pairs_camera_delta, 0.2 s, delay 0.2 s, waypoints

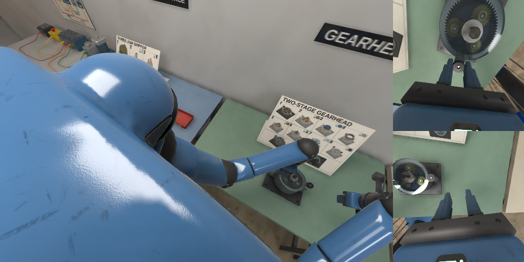R 571 265 589, 28 33 90, 92 16 -35, 34. L 404 185 759, 0 54 84, -39 77 -50, 28. Base. Head 52 57. Camera 852, 0 -55 -84

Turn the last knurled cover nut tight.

R: position x=+0 y=-1 z=-1 rotation rx=-0.2 ry=-0.2 rz=+0.0 | L: position x=+0 y=+0 z=+0 rotation rx=+0.0 ry=-2.7 rz=-4.2 grip=-10 | base forward=+0 left=+0 turn_left=+0.0 | head pan=-0.3 tilt=+0.1
